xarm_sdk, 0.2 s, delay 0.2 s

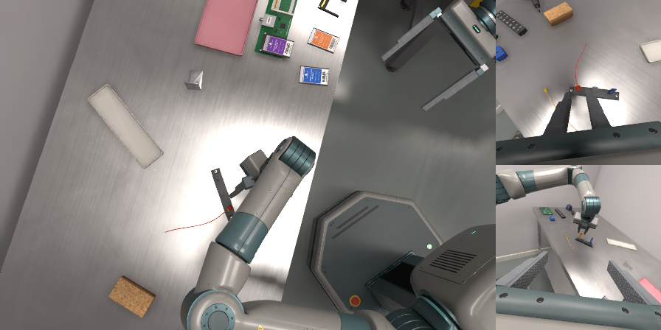R 527 -79 303, -4 89 -46, 99 9 10, 128. L 526 365 110, 0 54 -84, 100 0 0, 31. Camera 493 364 1098, 10 -7 -99, -57 -82 0
right.set_servo_cartesian([527.3, -78.5, 303.0, 167.7, -61.9, 106.3])
right.set_gripper_position(850)
left.set_servo_cartesian([526.0, 364.7, 110.5, -179.8, -32.9, 90.1])
left.set_gripper_position(206)

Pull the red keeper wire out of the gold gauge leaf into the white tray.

right.set_servo_cartesian([527.4, -78.4, 303.1, 167.6, -61.8, 106.4])
left.set_servo_cartesian([525.9, 384.8, 77.2, -179.7, -32.9, 90.1])
left.set_gripper_position(187)
